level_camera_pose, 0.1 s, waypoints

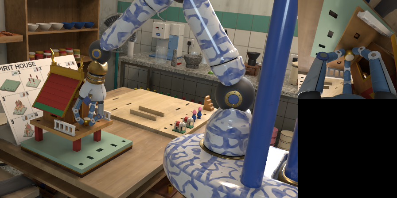R -176 429 1048, -15 98 10, -83 -18 53, 25, tips 0 -15 146, 20 11 147, -20 11 146. Base. Camera 555, 2 30 95, 100 -8 0
R456607512485598510417482553025t500500500i500500500m500500500 B500500500

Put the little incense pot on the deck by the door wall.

R456608512487599509417484553010t499504498i492497497m510496496 B500501500
